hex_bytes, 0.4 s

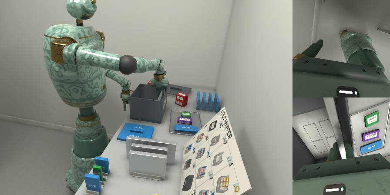R 105 495 1055, 13 99 -2, 96 -13 -25, 22. L -160 735 1347, -1 100 0, -8 0 -100, 110. Base. Camera 1498, 1 44 90, 100 -2 0

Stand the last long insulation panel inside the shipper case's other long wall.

80280B7EE800800800AF7800800800800800800000800800800
